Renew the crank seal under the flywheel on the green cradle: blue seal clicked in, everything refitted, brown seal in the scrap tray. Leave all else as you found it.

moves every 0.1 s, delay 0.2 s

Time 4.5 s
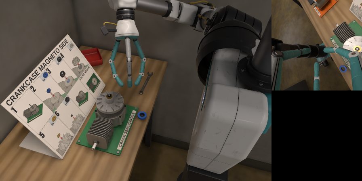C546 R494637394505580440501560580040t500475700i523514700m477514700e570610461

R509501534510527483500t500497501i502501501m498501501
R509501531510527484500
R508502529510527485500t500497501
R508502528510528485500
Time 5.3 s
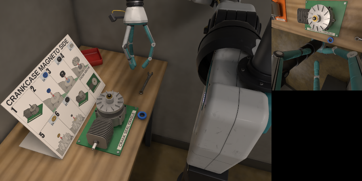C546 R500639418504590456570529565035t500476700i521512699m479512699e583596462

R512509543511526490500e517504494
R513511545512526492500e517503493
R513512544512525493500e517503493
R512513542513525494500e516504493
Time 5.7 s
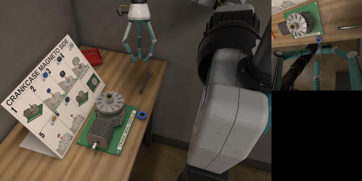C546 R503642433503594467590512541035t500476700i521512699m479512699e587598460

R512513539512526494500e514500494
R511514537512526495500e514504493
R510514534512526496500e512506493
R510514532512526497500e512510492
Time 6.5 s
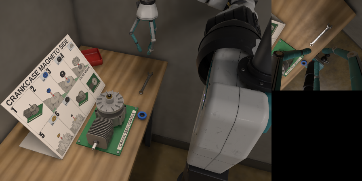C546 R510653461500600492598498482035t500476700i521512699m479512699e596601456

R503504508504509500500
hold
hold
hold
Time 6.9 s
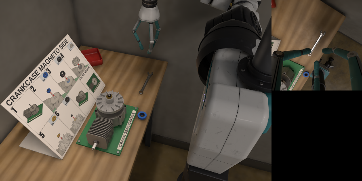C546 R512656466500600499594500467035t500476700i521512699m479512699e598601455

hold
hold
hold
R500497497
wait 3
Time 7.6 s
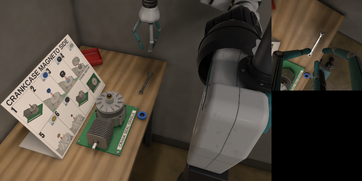C546 R512656466500600500594500466035t500476700i521512699m479512699e598601455

R500508492
R498519486
R497531478
R496539474
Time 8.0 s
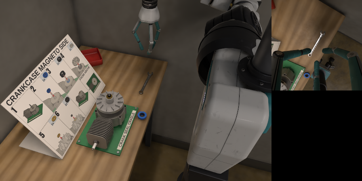C546 R511660464500600500594500466035t500476700i521512699m479512699e598601455

R495545471
R495548470500500500500
R495547472
R496544476e495497503
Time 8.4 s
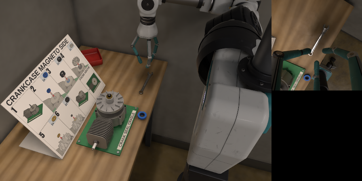C546 R510673456501600500594499466035t500476700i521512699m479512699e598602455

R497538482
R498531487
R499519493
R499509496
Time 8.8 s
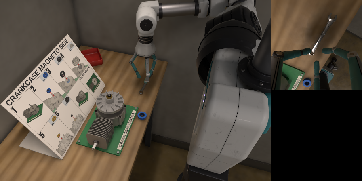C546 R508688449501600500594499466035t500476700i521512699m479512699e595600457

R500502498
hold
hold
R500510499
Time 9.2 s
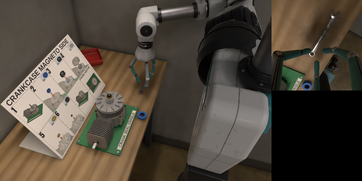C546 R508690448500600500594500466035t500476700i521512699m479512699e595601457

R500521499
R500525499
R500521499
R500513499
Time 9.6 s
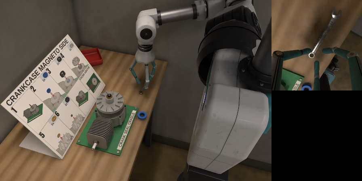C546 R508696449501600500594499466035t500476700i521512699m479512699e593600458

hold
hold
hold
hold
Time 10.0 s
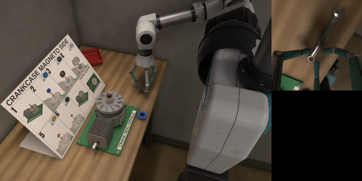C546 R508699449500600500594500466035t500476700i521512699m479512699e593601458

R500499498
R500500498
R500501498
R500502499
R500502499
R500502499
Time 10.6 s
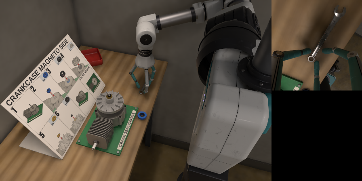C546 R508700449500600500594500466035t500476700i521512699m479512699e593601458

R500502499
hold
R500501499
R500502498
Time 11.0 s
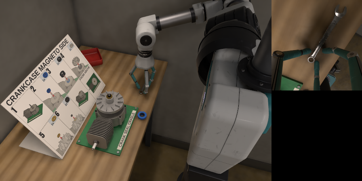C546 R508701449500600500594500466035t500476700i521512699m479512699e592601458

R500502498
R500502498
R500501499
R500502499
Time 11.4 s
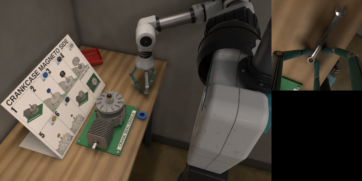C546 R508702448500600500594500466035t500476699i521512699m479512699e592602458

R500499499i501500500
hold
Rt500499500m499500500
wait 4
Rt500503500i498499500m502499500
Rt500505500i496498500m504498500
hold
Rt500505500i496498500m504498500
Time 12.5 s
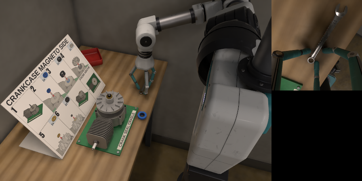C546 R508702449500600500594500466032t500478699i519511699m480511699e592602458

Rt500505500i496498500m504498500
Rt500505500i496498500m504498500
Rt500501500i496498500m504498500
Rt500499500i496498500m504497500
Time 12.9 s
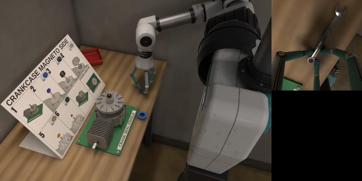C546 R508702449500600500594500466023t500483700i515509699m484509699e592602458

Ri496498500m504497500
Ri496498500m504497500
Ri496498500m504497500
Ri496497500m504497500
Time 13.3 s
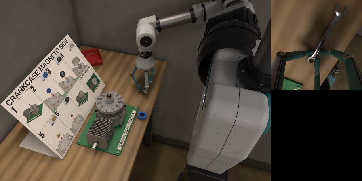C546 R508702449500600500594500466016t500482700i510506699m489507700e592602458

Ri496497500m504497500
Ri496497500m505496500
Ri496497500m505496500
Ri499499499m501498499
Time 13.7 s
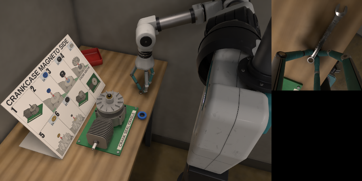C546 R508702448500600500594500466011t500481700i506504700m493505700e592602458

Rt500515495i484490492m516490492
Rt500509497i491494495m509494495
hold
hold
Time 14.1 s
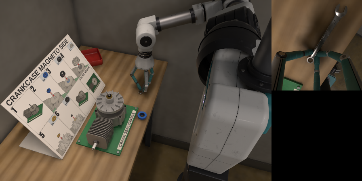C546 R508701449500600500594500466004t500486698i504503699m495503699e592602458

Rt500505499i491495497m509495497
Rt500506499i490494496m510494496
Rt500507498i488493495m511493495
Rt500508497i487492494m513493494
Rt500509497i485491493m514492493
Rt500510497i484491492m516491492
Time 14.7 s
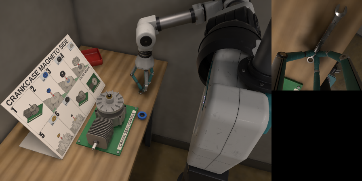C546 R508701449500600500594500466003t500487698i504503699m496503699e592602458

Rt500511497i483490492m517490492
Rt500512496i482489491m518489491
R501501498t500513496i480488490m520488490
Rt500514495i479488489m521488489
Rt500515495i478487489m522487489
Rt500516495i476486488m523486488
Rt500517494i475485487m524485487
Rt500518494i474485486m526485486
Rt500519493i473484485m527484485
Rt500520492i472483484m528483484
Rt500521492i470482483m529483483
Rt500522491i469482482m530482482
Rt500523491i468481481m532481481
Rt500524490i467480480m533480480
Rt500525490i466480479m534480479
Rt500526489i465479478m535479478
Rt500527488i464478477m536478477
Rt500528488i462478476m537478476
Rt500529487i461477475m538477475
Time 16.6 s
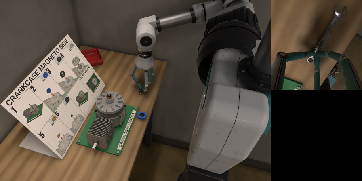C546 R508701449500600500594500466002t500488697i504503699m497503698e592602458

Rt500530487i460476474m539476474
Rt500531486i459476472m540476473
Ri458475472m541475472
hold
R501499498
R501493498
R501484499
R500471499500499500500
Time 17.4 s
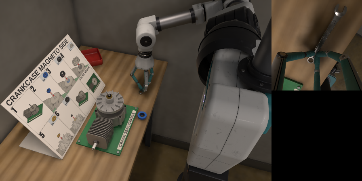C546 R508701448500600500594500466001t500488697i504503699m497503698e592602458

R500459498
R500448498
R500440498
R500435498
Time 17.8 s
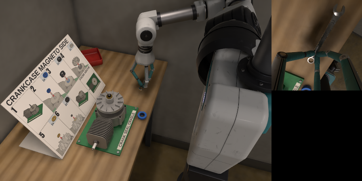C546 R508691449500600500594500467001t500488697i504502699m497503698e595600457

R499434496
R495436489
R489441479500501499500
R480453465501504499500
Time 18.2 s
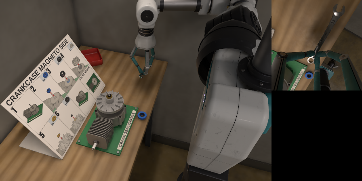C546 R508670448500600499594500467001t500488697i504502699m497503698e596600457

R474468454501507499500
R470482446501508499500
R468492442501508499500e437419515
R468497441500508499500e428423506
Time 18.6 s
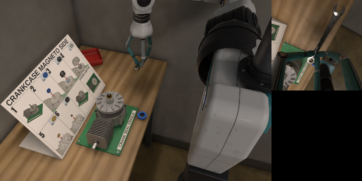C546 R501655436500600501593500462001t500488697i504502699m497503698e581580464

R467500439500508500500e423437498
R467500440500508500500e421447490
R467500440500508501500
R469499444499507501500
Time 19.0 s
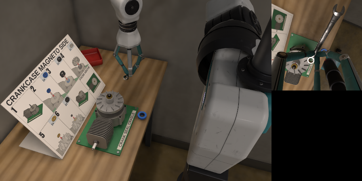C546 R490654417502600502588499453001t500488697i504502699m497503698e553553464

R472499449499506501500
R477500457499505501500
R483500467499504500500
R490500479
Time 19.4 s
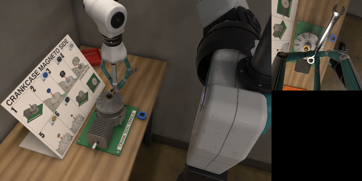C546 R479654398502600503584500447001t500488697i504502699m497503698e528542455

Re494503499
R500499496500501501500
hold
hold
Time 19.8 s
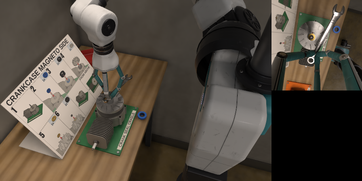C546 R476654392503600502583499444001t500488697i504502699m497503698e522541453

hold
R501498499500493500500
R503498501500485500500
R506499502500475500500
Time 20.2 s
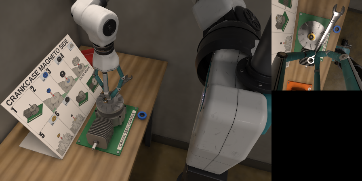C546 R476654392502600502583500444001t500488697i504502699m497503698e522541453

R508499503499468500500
R510499504499462500500
R511499505499458500500e518502507
R511499505500455500500
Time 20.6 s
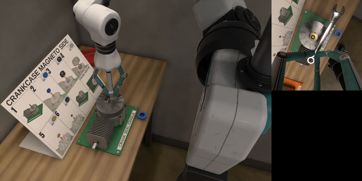C546 R478654393501600502596499471001t500488697i504502699m497503698e526542455

R511499504500454500500
R511498504500453500500
R512499505500453500500
R512499505500453500500
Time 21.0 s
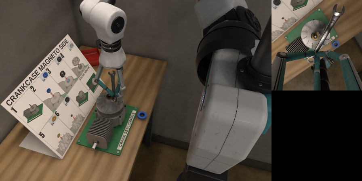C546 R481654395500600501597499524001t500488697i504502699m497503698e531543457

R511499505500454500500e523515512
R510498505500454501500
R511498505500453501500
R512499505500453501500
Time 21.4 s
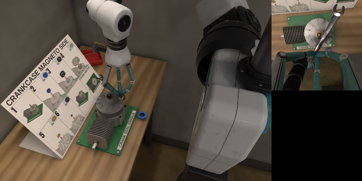C546 R485654398500600500565500576001t500488697i504502699m497503698e537546460

R511499504500453501500
R511499504500454501500
R511499504501454501500e525516508
R511499504501457501500
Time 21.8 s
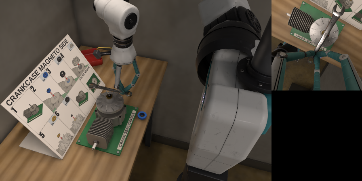C546 R488654400498600500521501598001t500488697i504502699m497503698e544549462

R509499504501460501500
R507498503500467501500
R506498502500474500500
R505499500500484500500
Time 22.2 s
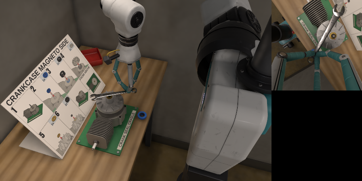C546 R492654402497600499467500594001t500488697i504502699m497503698e550553464

hold
hold
hold
hold
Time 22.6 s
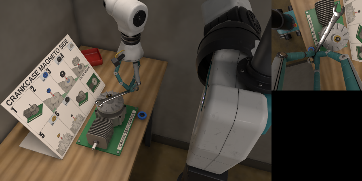C546 R493654402498600498454500589001t500488697i504502699m497503698e552554464

R505499508
R510499519
R517500531
R522501538500501501500
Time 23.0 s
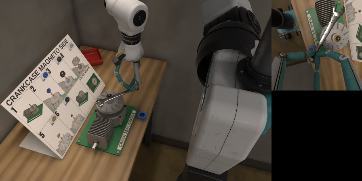C546 R495654406498600498454500589001t500488697i504502699m497503698e557557465

R524502541
R524504540
R518511530e547557487
R510519519e528533490
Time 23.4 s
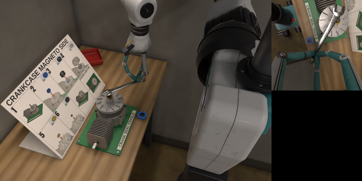C546 R502655419496600498454500589001t500488697i504502699m497503698e581579465

R504521509e512514494
R500517502e505507497
R500510499e504505498
Re503506498
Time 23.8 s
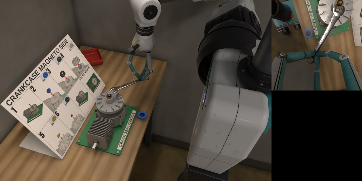C546 R504662424497600498454500589001t500488697i504502699m497503698e586586463

hold
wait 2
R499499498
R498499496500501500500
R497499495
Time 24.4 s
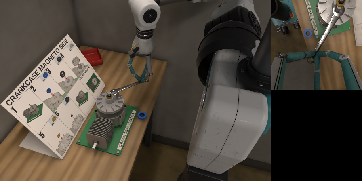C546 R504663424497600499454500589001t500488697i504502699m497503698e586586463

R496499495501501500500
R495499495
R496499495
R496499494
